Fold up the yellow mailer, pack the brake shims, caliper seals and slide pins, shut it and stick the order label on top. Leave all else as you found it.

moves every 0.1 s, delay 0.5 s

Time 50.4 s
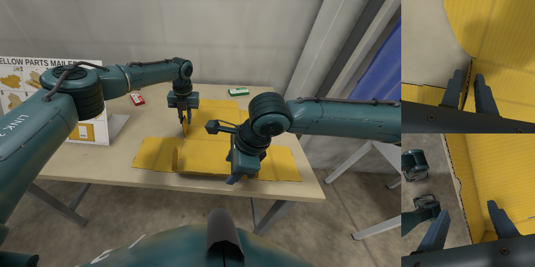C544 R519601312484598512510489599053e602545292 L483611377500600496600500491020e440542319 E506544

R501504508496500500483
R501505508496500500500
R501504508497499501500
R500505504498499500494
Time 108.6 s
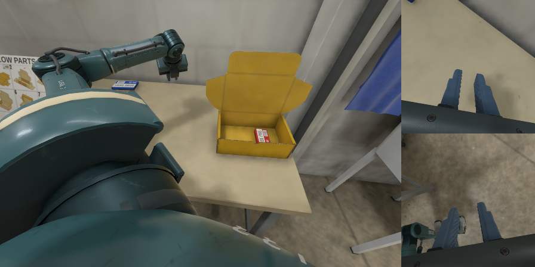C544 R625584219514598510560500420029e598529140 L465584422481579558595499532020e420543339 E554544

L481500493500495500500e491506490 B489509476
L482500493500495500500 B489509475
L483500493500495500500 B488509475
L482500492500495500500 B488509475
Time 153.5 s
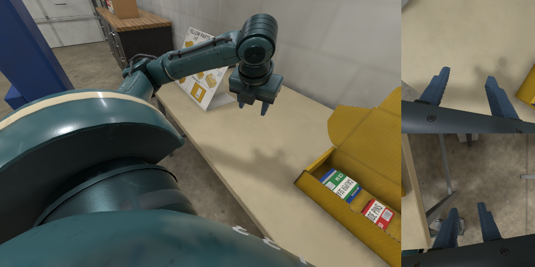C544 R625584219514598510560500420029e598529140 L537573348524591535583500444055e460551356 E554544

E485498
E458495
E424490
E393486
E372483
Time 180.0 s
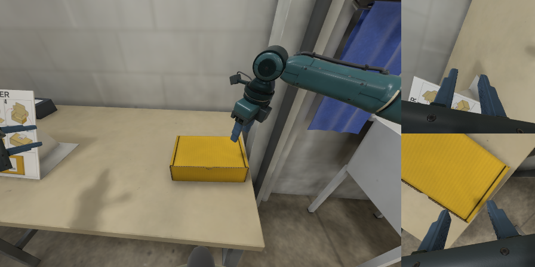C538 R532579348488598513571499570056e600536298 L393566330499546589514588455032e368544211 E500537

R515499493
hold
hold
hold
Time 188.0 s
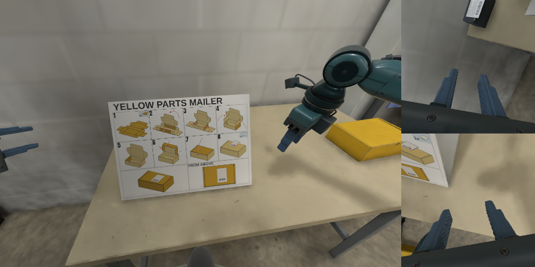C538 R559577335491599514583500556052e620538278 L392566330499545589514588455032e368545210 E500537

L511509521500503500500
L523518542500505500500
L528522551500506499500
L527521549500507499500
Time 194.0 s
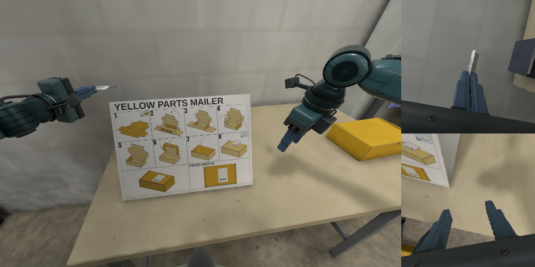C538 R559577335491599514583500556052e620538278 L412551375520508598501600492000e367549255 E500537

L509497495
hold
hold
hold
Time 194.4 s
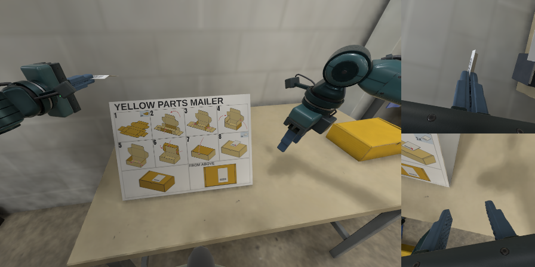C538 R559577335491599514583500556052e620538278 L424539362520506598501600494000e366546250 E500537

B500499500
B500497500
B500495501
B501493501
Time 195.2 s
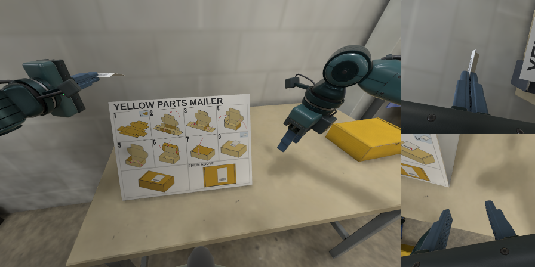C538 R559577335491599514583500556052e620538278 L428538360521505598501600494000e366545251 E500537

B501484502
B501482502
B502481503
B502479503
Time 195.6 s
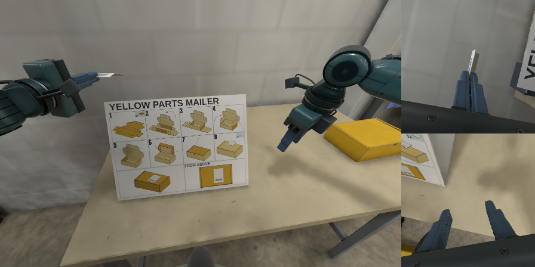C538 R559577335491599514583500556052e619538278 L428538360521505598501600494000e366545251 E500537

B502478503
B502476503
B502474503
B502472504
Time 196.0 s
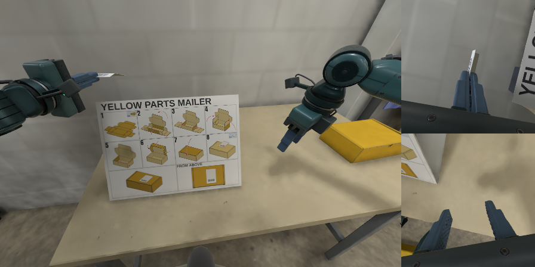C538 R559577335491599514583500556052e619538278 L428538360521505598501600494000e365545252 E500537

B502471504
B503470504
B503469504
B503468504
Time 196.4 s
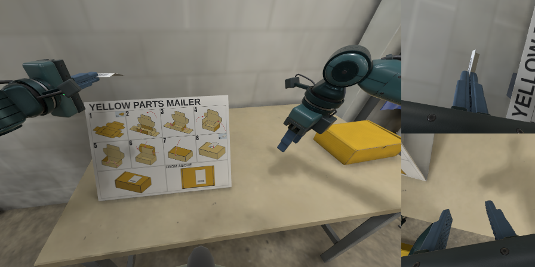C538 R559577335491599514583500556052e619538278 L428538360521505598501600495000e365545252 E500537

B502467505
B503466505
B503464505
B503463505
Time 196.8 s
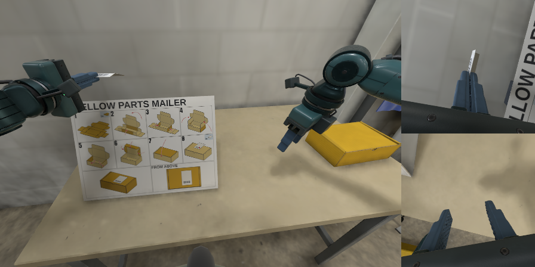C538 R559577335491599514583500556052e618538278 L428538360521505598501600495000e364545252 E500537

B503462505
B503462505
B503461505
B503461505
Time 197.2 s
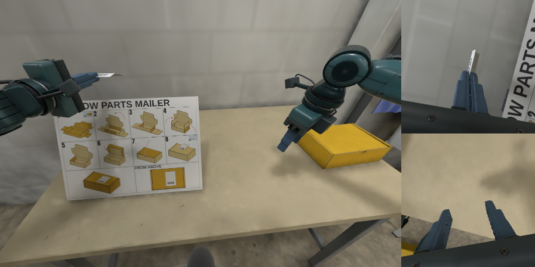C538 R559577335491599514583500556052e618538278 L428538360521505598501600495000e364545252 E500537

B503460505
B504460505
B504459506
B504459506
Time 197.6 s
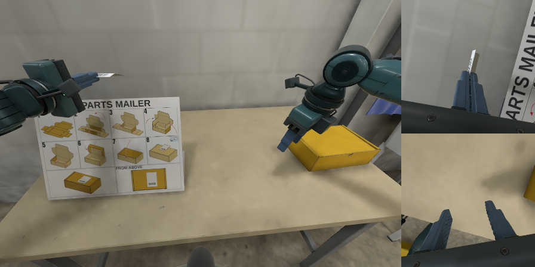C538 R559577335491599514583500556052e618538278 L428538360521505598501600494000e364545251 E500537

B503459505
B503459505
B503459506
B504459506
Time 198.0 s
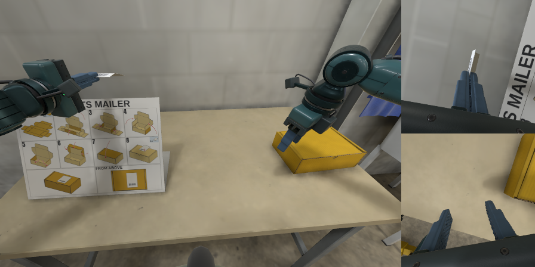C538 R559577335491599514583500556052e618538278 L428538360521505598501600495000e364545252 E500537

B504460505
B503460505
B503460505
B503461505
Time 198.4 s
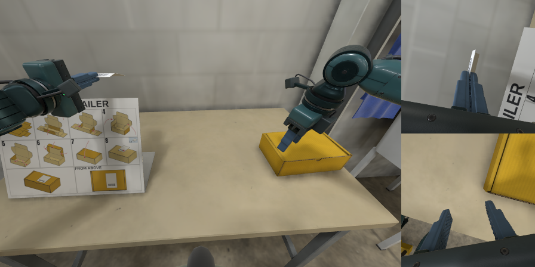C538 R559577335491599514583500556052e618538278 L428538360521505598501600495000e364545252 E500537

B503462505
B503462506
B503463505
B503463505
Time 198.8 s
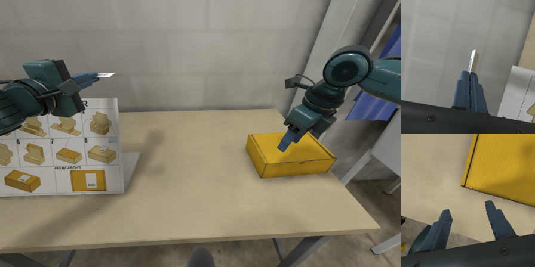C538 R559577335491599514583500556052e618537278 L428538360521505598501600494000e364545252 E500537

B503464505
B503465505
B503467504
B503468504
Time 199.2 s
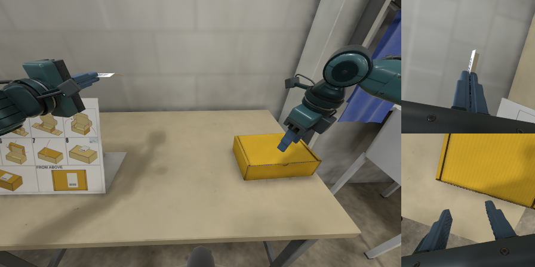C538 R559577335491599514583500556052e618538278 L428538360521505598501600495000e364545252 E500537

B503469504
B502470504
B502471504
B502473504
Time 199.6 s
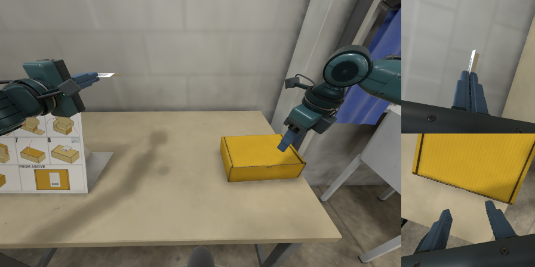C538 R559577335491599514583500556052e618538278 L428538360521505598501600494000e364545251 E500537

B502475503
B502476503
B502477503
B502479503
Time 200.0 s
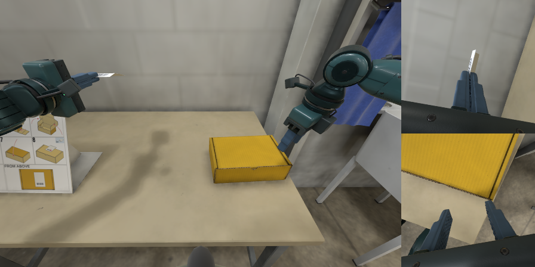C538 R559577335491599514583500556052e618537278 L428538360521505598501600494000e364545252 E500537

B502481503
B502482503
B501484502
B501486501
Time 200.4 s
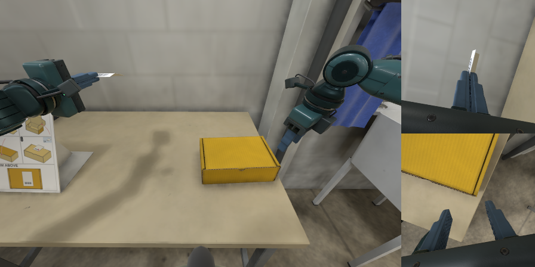C538 R559577335491599514583500556052e619538278 L428538360521505598501600495000e365545252 E500537

B501488501
B501490502
B500492502
B500493501
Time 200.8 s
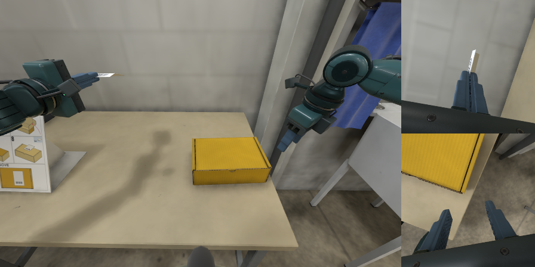C538 R559577335491599514583500556052e619538278 L428538360521505598501600494000e365545251 E500537

B500495500
hold
hold
hold
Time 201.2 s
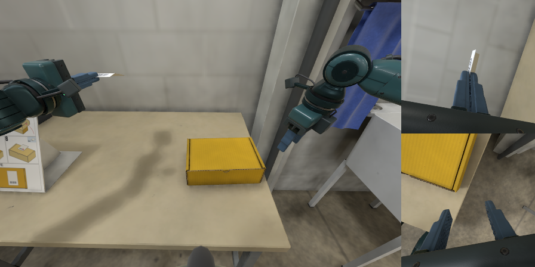C538 R559577335491599514583500556052e619537278 L428538360521505598501600494000e366545251 E500537

hold
hold
L520510496
L541520493499501500500
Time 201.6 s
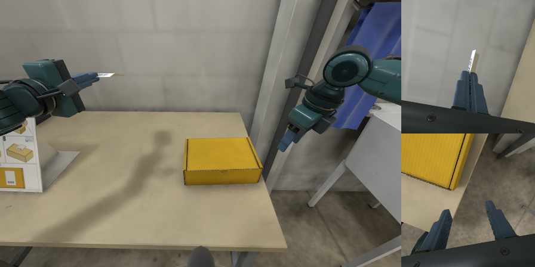C538 R559577335491599514583500556052e620537278 L428538360521505598501600494000e366545251 E500537

L551524492498501500500
L549524492
L548524491499500500500
L549523491498501500500e523516541
L549523491e528517541
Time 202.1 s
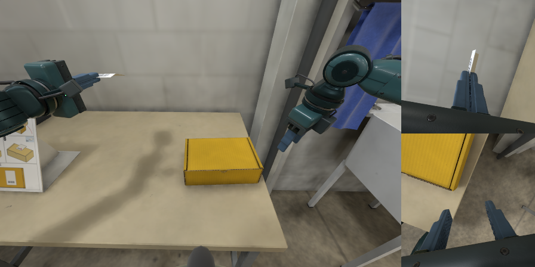C538 R559577335491599514583500556052e620538278 L431539359521505598501600494000e367546253 E500537

L549523491499501500500e533520540
L549524492499501500500e538522538
L548524492498501500500
L549524491
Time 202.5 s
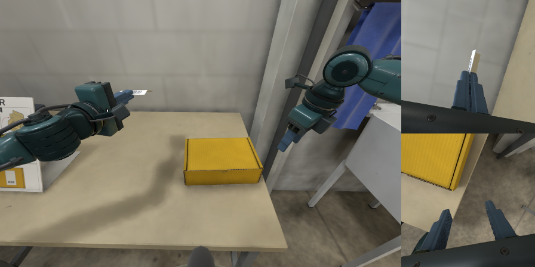C538 R559577335491599514583500556052e620538278 L453550356522507597501600492000e373553270 E500537

R497500502500501500496 L549523491499501500500
R482502513498508500500 L549523492499501500500e548519522
R465504526496515499494 L549524492498501500500e549516519
R456505532495518499500 L548524492
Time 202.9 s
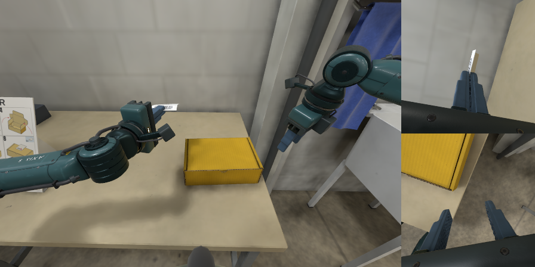C538 R559577335491599514583500556052e620538278 L474560352523509597501600491000e387561287 E500537

R455504532496518499497 L547523492499501500500
R456504531496519499500 L540520492499501500500
R455505532496519499500 L531520494498501500500
R455505532496518499500 L519522497497500500500
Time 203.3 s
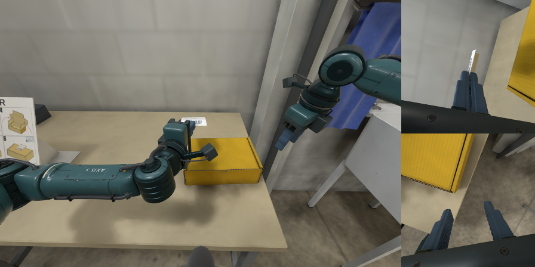C538 R556578337491599514585500552048e617537282 L495570348525511596501599489000e407571299 E500537

R458504529496517499500 L512523498496500500500e511507498
R474503518498511499500 L506516499
R491501507500504500497
R500500501501501500497
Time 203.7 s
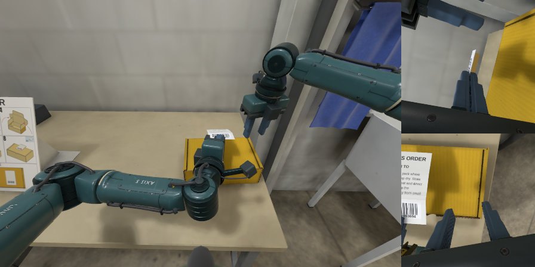C538 R537579351497600508596501527042e597535300 L515579344526512596501599487000e427578303 E500537

hold
hold
L500500500
hold
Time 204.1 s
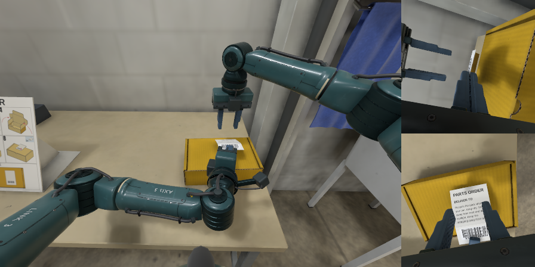C538 R521581362500600503600500504042e576535309 L522588343526516595501599483000e433582302 E500537

hold
R501514501 L500507499499500500500
R501529501e505511499 L500514499497500500500
R501536500e504514500 L500517499496500500500
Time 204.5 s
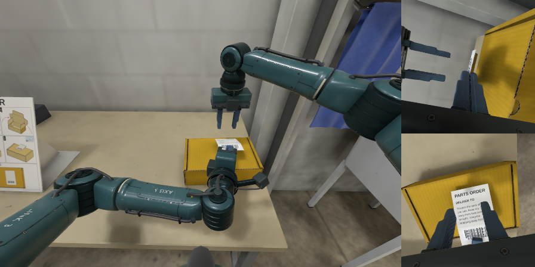C538 R521581362500600504600500504039e575535309 L522588343526516595501598483000e433582302 E500537

R501533500e503515500 L500515499495500500500
R501527500e502514500 L500514499495500500500
R501521500e500510501 L500512500495500500500
R500518500e500508500 L500508500496500500500
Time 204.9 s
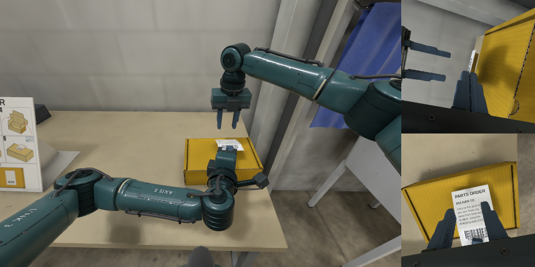C538 R521583363500600504600500504039e576536309 L522589343526517595501598482000e433582302 E500537

R500516500 L500502500498500500513
R500510500 L500497500
L500495500
hold
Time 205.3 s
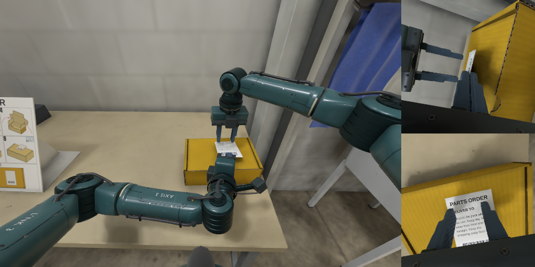C538 R521597362500600504600500504039e577542309 L522596343526523594501597476000e433585300 E500537

L499498499
L496498490
R500507500 L491496482500499500503
R500499498 L481492483498497500500
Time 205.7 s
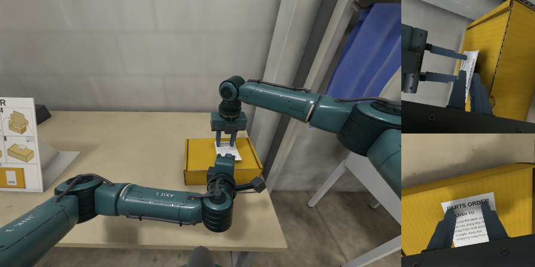C537 R521602363500600504600500504039e577544310 L522597343525527593501596472013e433585300 E500537

R500489494 L470489488497493501508
R500487484 L459485491495490502500e483495500
R501493475 L452482493494488503513e479492500
R501502476 L447482500494487503500e475491498
